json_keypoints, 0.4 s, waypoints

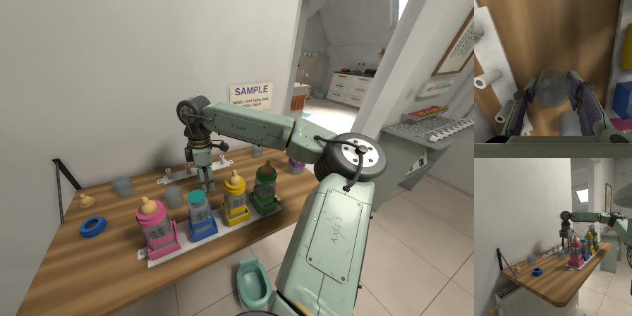R 597 247 30, 0 0 -100, -83 -55 0, 53. Base. Camera 240 26 407, 79 24 -57, 29 -96 0
{"arm": {"points": [596.6, 246.8, 149.6, 627.0, 267.0, 29.7, 566.4, 226.9, 29.6]}, "base": [0.0, 0.0, 0.000]}

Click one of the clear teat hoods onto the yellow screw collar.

{"arm": {"points": [556.5, 187.5, 280.7, 586.6, 207.6, 160.8, 526.4, 167.7, 160.7]}}
